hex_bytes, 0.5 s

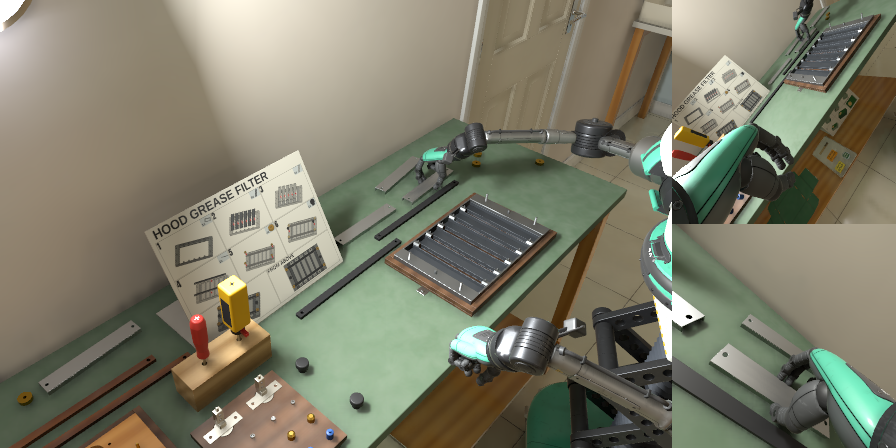R 287 975 1429, -3 100 4, -76 -5 65, 32, tips 15 24 124, 23 71 125, 6 71 125, -10 40 62, -21 39 56. L 256 836 637, 0 100 0, 41 0 -91, 8, tips 15 -35 124, 24 -58 125, 6 -59 125, -10 -40 66, -22 -39 59. Base. Camera 991, 1 62 78, 100 -1 0

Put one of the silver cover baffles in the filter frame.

8307DF6218168187ACD1580A80C7FB8037F07FD8008008007F68097C87F480E7DC800800800800800800E9C800800800800800800800800800800800800800800800800800800
